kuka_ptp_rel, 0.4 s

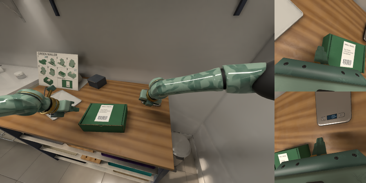R joints 112 8 -121 90 91 -48 103, 553 40 91, 41 28 -87, 9 -96 -27, 0. L joints 38 102 -50 130 77 -45 69, 417 410 103, 56 -9 -82, 14 -97 20, 0. Torso joints 335. Base. Head 11 39. Camera 152 16 502, 76 14 -63, 18 -98 0

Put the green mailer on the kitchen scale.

R: PTP_REL {A1 3.94, A2 -8.19, A3 0.40, A4 9.87, A5 -9.89, A6 -7.47, A7 23.67}
L: PTP_REL {A1 0.00, A2 -0.03, A3 0.03, A4 0.02, A5 -0.01, A6 -0.08, A7 0.05}
